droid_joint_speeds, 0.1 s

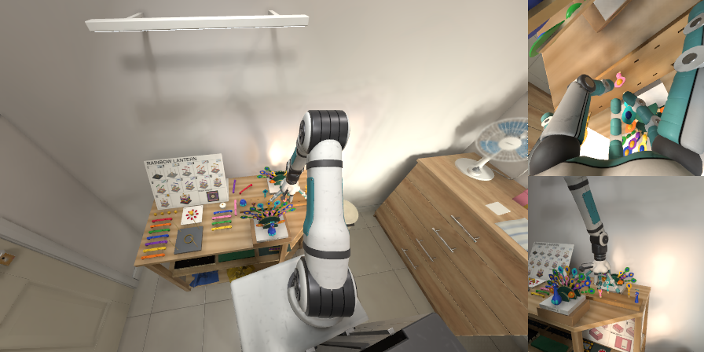R joints 19 43 109 5 25 -14, 544 -159 100, 6 2 -100, 98 -18 6, 22, tips 0 -19 146, 113 -36 129, 12 15 146, -11 16 147, -112 -36 130. Torso joints 773. Base. Camera 18 160 938, 63 -22 -74, -32 -95 0

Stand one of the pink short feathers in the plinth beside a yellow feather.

[-0.02, 0.09, -0.05, 0.00, -0.04, -0.03, 0.86, 0.000, 0.000, 0.000, 0.000, 0.000, 0.000, 0.000, 0.000, 0.000, 0.000, 0.000, 0.000, 0.000, 0.000, 0.000, -0.001, 0.000, 0.000, 0.00]
